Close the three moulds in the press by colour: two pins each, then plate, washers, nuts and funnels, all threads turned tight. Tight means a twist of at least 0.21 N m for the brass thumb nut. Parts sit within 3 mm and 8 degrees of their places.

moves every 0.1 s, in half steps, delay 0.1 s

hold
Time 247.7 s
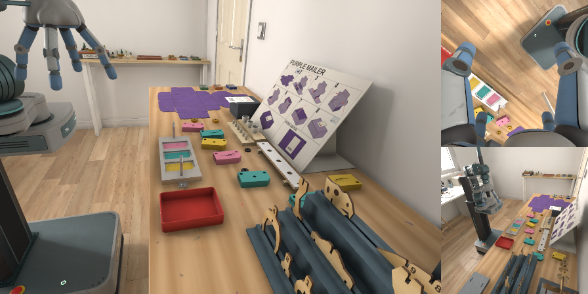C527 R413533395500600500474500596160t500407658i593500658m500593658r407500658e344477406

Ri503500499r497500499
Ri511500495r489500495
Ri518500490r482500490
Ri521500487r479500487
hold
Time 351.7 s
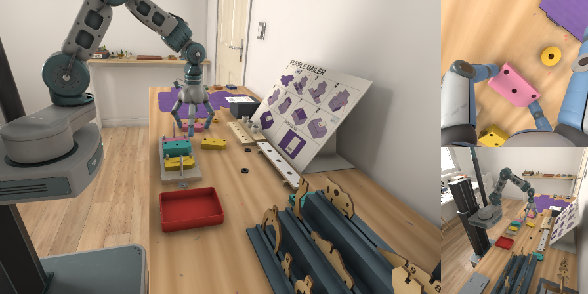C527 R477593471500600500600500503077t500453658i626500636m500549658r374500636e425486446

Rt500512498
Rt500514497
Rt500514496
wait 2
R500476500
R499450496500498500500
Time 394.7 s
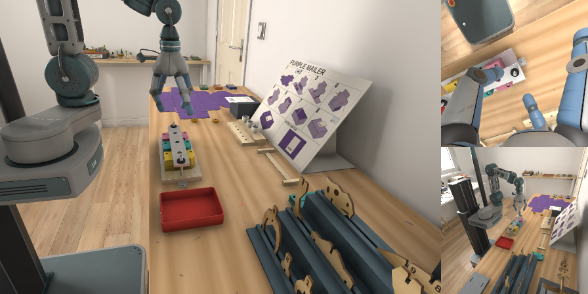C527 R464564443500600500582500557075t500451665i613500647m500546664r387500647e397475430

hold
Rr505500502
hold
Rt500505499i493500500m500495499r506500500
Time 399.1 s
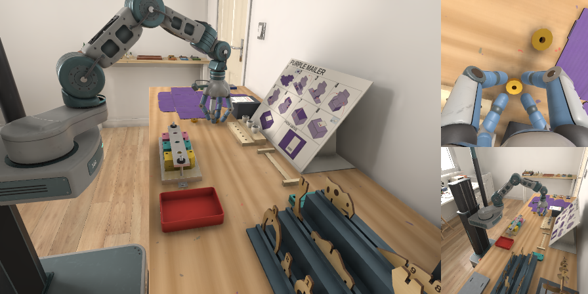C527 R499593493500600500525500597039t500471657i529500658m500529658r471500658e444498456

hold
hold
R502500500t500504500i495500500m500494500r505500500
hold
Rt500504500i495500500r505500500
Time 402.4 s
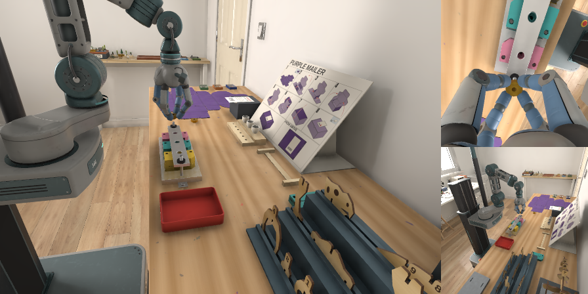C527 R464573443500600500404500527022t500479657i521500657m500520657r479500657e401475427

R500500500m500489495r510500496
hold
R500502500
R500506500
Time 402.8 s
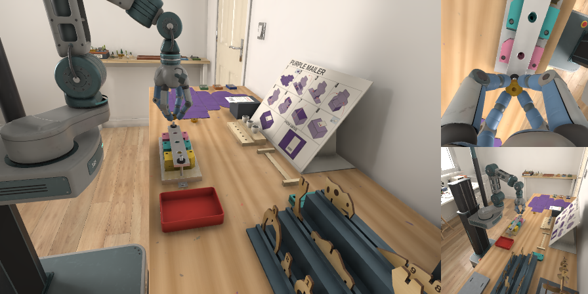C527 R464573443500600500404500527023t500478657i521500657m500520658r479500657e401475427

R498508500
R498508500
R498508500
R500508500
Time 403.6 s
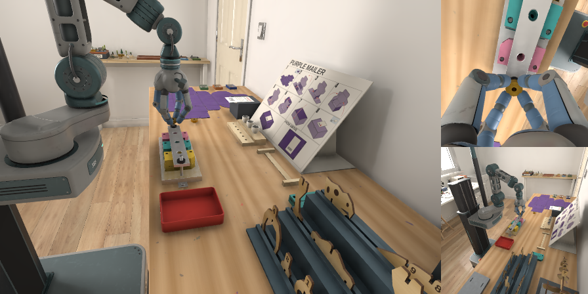C527 R463576443500600500404500527023t500478657i521500657m500520658r479500657e402475428

R500506500
Rt500507497m500488495r511500495
Rt500508496i487500494m500487494r513500494
Rt500509496i486500493m500485493r514500493
Ri485500493r515500493
R500502500500506500500t500509496
R500502500500516500500
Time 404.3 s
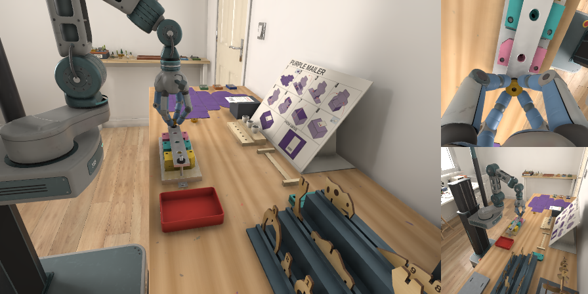C527 R463577443500600500404500527022t500479657i521500657m500520657r479500657e403475428

R500502500500544500500
R500502500500582500500
R498502500500606500500
R498502500500616500500
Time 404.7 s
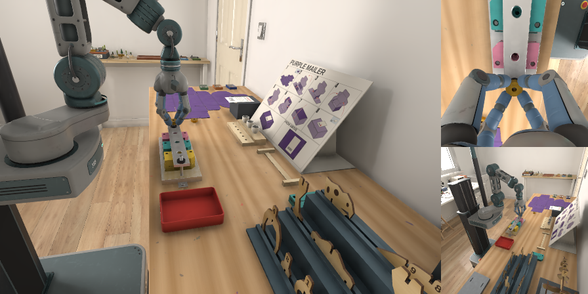C527 R463577443500600500417500556022t500479657i521500657m500520657r479500657e403475428

R500502500500618502500
R500502500500618502500
R498502500500618500500
R498502500500618500500
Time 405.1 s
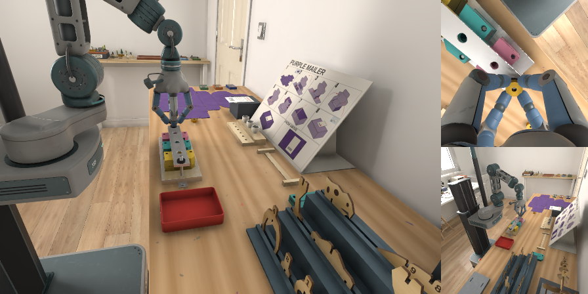C527 R464577443500600500486500599022t500479657i521500657m500520657r479500657e403475430

R498502498500618500500
R498502498500616500500
R498502500500616500500
R498502500500618502500
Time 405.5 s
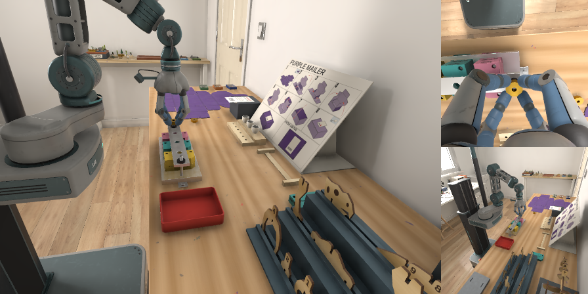C527 R464577443501600500565500576022t500479657i521500657m500520657r479500657e403475430

R498502500500618502500
R498502500500616500500
R498502500500616500500
R496502501502616500500
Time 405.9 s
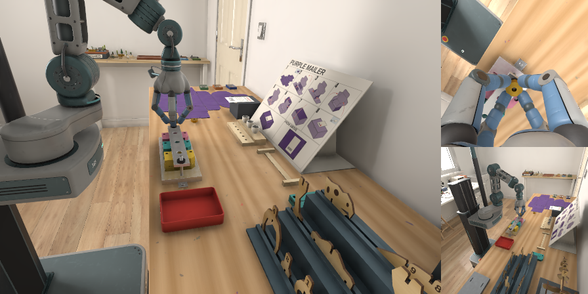C527 R464577443500600499600500502022t500479657i521500657m500520657r479500657e403475431

R498502500502618500500
R496502501500618500500
R498502500500616502500
R498502500500616502500
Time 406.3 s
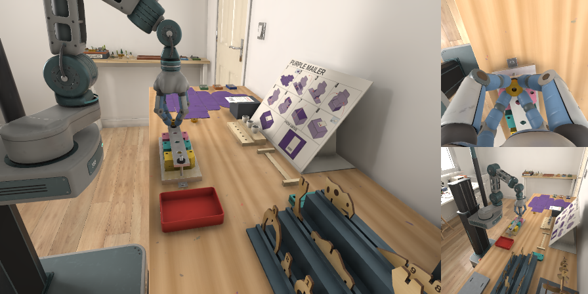C527 R464577443500600500568499427022t500479657i521500657m500520658r479500657e403475431

R498502500500616500500
R498502500500618500500
R498502500500618500500
R498502502500616500500
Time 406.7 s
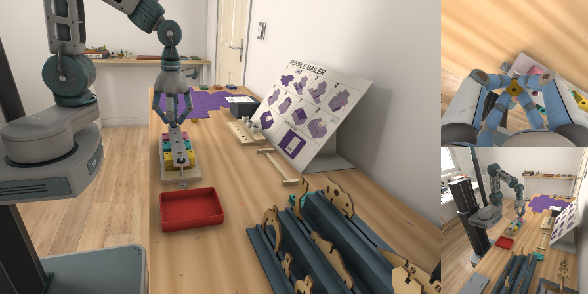C527 R464577443500600500480500402022t500479657i521500657m500520658r479500657e403476432

R498502502500616500500
R498502500500616500500
R498502500500592500500
R498502500500548500500
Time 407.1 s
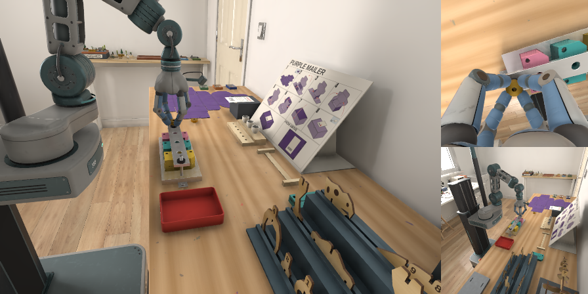C527 R464577443500600500419500441022t500479657i521500657m500520657r479500657e403476432

hold
hold
hold
R500500500500500500500
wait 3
R500502500500488500500t500505498i491500496m500490496r509500496
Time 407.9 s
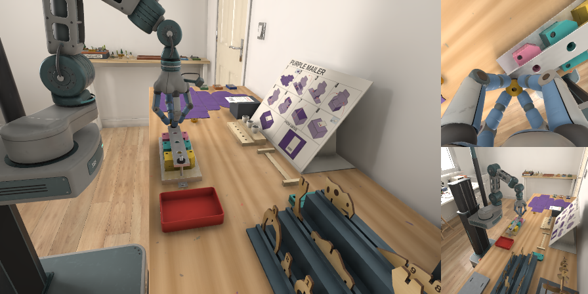C527 R463577443500600500409500459022t500479657i521500657m500520657r479500657e403476432

R498504500500470500500t500501499i498500499m500498499r502500499
R498504500500436500500t500498500i502500500m500502500r498500500
R498502500500406500500t500496500i504500500m500504500r496500500
R498502500500388500500m500504500
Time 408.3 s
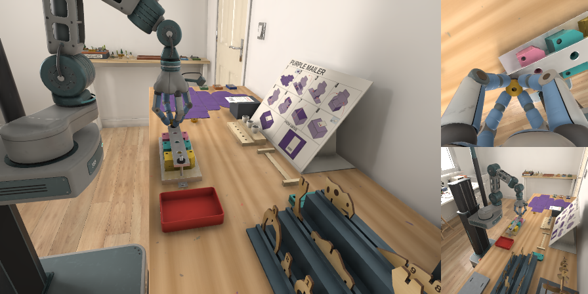C527 R463578443500600500420500439025t500477657i522500658m500521658r478500657e402476432

R500502500500384500500
R500500500500386500500
R502500500500386500500t500501500r499500500
R500500500500386500500t500501500i501500500m500502500r499500500
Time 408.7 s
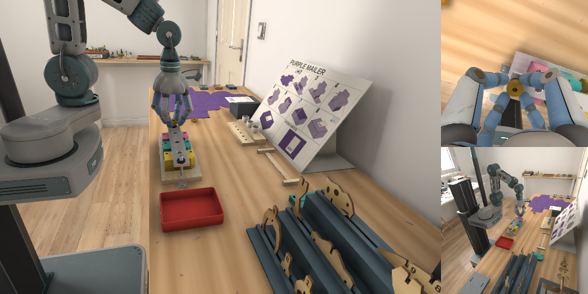C527 R463578443500600500490500401031t500474657i525500658m500525658r475500657e403475431

R500500500500386502500t500499500
R500500500500386502500i501500500r499500500
R502500500500384500500
R500500500500384500500e500500502
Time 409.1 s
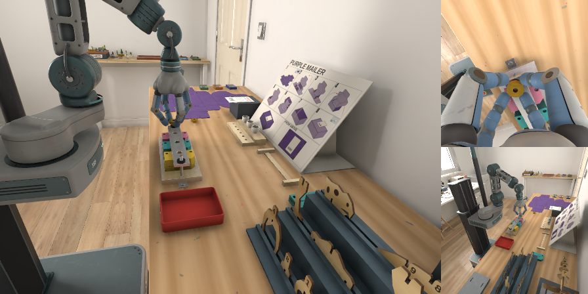C527 R463578443500600500574500433034t500474657i526500658m500527658r474500657e403475430

R500500500500386500500
R500500500500386500500
R502500498500386500500t500500501
R500500500500386500500
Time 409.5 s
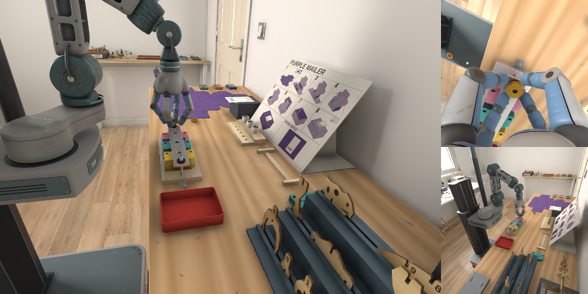C527 R463578443500600500599500510034t500473657i526500658m500527658r474500657e403475429

R498500500500386500500
R500500500500386500500
R502498500500386500500
R500500500498386500500
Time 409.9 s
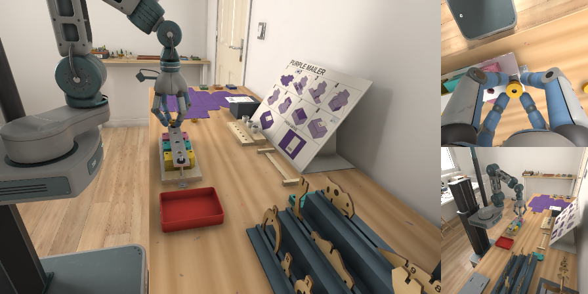C527 R463578443500600500568500574034t500473658i526500658m500527658r474500657e404475428

R500500500500386500500e503500495
R500500500500386500500
R500500500500386500500
R500500500500386500500
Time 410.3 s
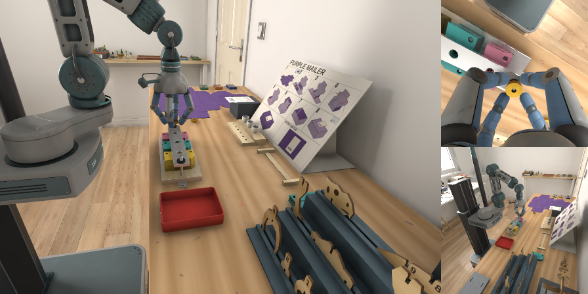C527 R463578443500600500481500598034t500473658i526500658m500527658r474500657e405475425

R500500498500386500500
R500500498500384500500
R500500500500384500500e503502485
R500500500500386500500
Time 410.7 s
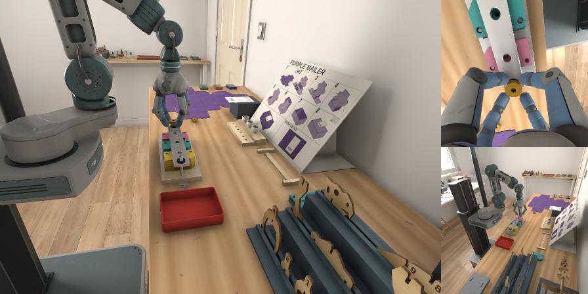C527 R463578443500600500420500560034t500473658i526500658m500527658r474500657e405475422

R500500500500394500500
R500500498500432500500
R500500500500474500500
hold
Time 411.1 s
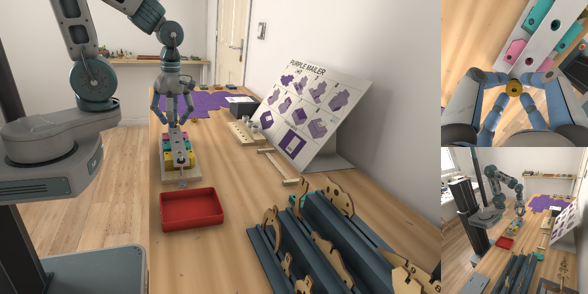C527 R463578443500600500400500492034t500473658i526500658m500527658r474500657e407476418

hold
R500500498500512500500t500506500i495500500m500494500r505500500
R500500500500528500500
R500500500500562500500t500506500i495500500
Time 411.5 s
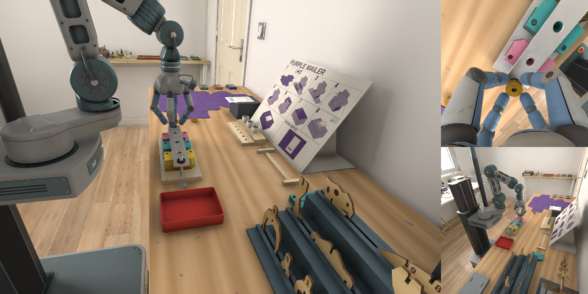C527 R463578443500600500400500495033t500474658i526500658m500526658r474500657e407476419

R500500500500596500500t500501499i495500500m500494500r505500500
R500500500500612500500t500502499i498500500m500499500r501500500
R500500500500614500500t500507497i493500497m500493497r506500497e492498524
R500500500500614500500t500511496i488500494m500488494r512500494
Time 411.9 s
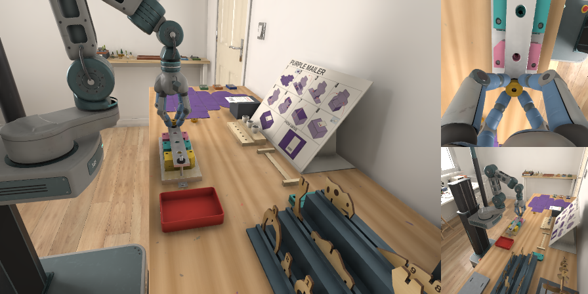C527 R463578443500600500415500553025t500477658i522500658m500521658r478500658e406476421

R498500500500614500500t500513494i484500491m500484491r516500492
R498500500500614500500i485500492
R498498500500616500500t500511495m500485492
R498498500500616500500i486500493
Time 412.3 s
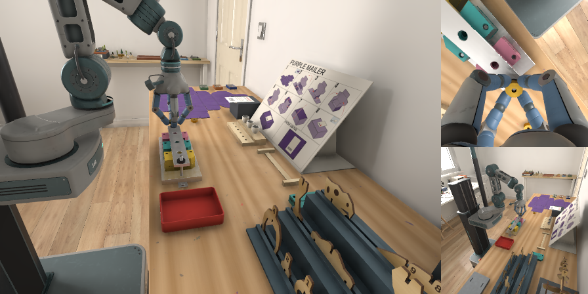C527 R464578443500600500492500600022t500479658i520500657m500520657r479500657e404475426

R498498500500614500500
R498498500500614500500
R498498500500614500500
R498498498500614500500
